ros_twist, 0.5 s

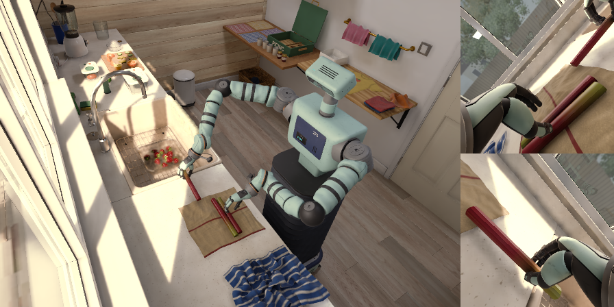R 564 -273 957, 0 0 -100, 100 0 0, 16, tips 12 24 105, 18 53 106, 4 53 105. L 476 11 968, 32 -1 -95, -95 2 -32, 34, tips 12 -16 105, 18 -63 105, 3 -63 105. Base. Camera 966 700 2063, -41 -62 -67, -86 51 6

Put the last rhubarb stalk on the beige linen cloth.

right_twist: {linear: {x: 0.000, y: 0.001, z: 0.000}, angular: {x: 0.00, y: 0.00, z: 0.00}}
right_gripper: {position: 0.001}
right_thumb: {thumb_x: 0.000, thumb_y: 0.000, thumb_z: 0.000}
right_index: {index_x: 0.000, index_y: 0.000, index_z: 0.000}
right_middle: {middle_x: 0.000, middle_y: 0.000, middle_z: 0.000}
left_twist: {linear: {x: -0.061, y: 0.159, z: 0.013}, angular: {x: -0.21, y: 0.27, z: -0.02}}
left_gripper: {position: 0.035}
left_thumb: {thumb_x: 0.000, thumb_y: 0.000, thumb_z: 0.000}
left_index: {index_x: 0.000, index_y: 0.000, index_z: 0.000}
left_middle: {middle_x: 0.000, middle_y: 0.000, middle_z: 0.000}
cmd_vel: {linear: {x: 0.000, y: 0.000}, angular: {z: 0.000}}
